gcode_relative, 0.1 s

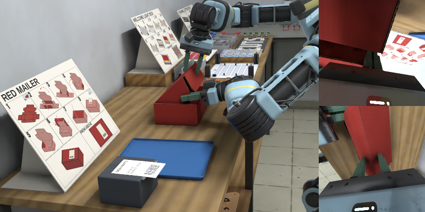R 543 -14 171, 25 0 -97, 97 2 25, 35. L 541 106 101, 98 2 -18, -3 100 -2, 3. Base. Camera 180 1463 541, 30 -90 -31, -95 -30 -6

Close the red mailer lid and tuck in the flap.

T1 G91 G1 X2.1 Y0.9 Z-1.3 A-0.4 B-1.5 C0.4 S33.2
T2 G91 G1 X0.0 Y0.0 Z0.0 A0.0 B0.0 C0.0 S0.0
